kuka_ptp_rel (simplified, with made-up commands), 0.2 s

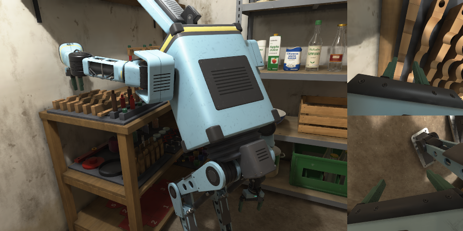R joints 7 14 -34 38 -159 2 -147, -25 -262 228, 6 13 -99, 31 94 15, 110. L joints 134 44 -91 50 93 -99 -51, 640 457 935, 0 -1 -100, -84 -54 1, 41. Torso joints 313. Base. Camera -741 610 1172, 83 -46 -32, -50 -87 -4

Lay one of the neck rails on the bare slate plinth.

R: PTP_REL {A1 0.03, A2 -0.01, A3 -0.09, A4 -0.14, A5 0.02, A6 -0.11, A7 0.05}
L: PTP_REL {A1 -0.57, A2 -0.55, A3 0.02, A4 -1.59, A5 -0.22, A6 0.49, A7 -1.07}
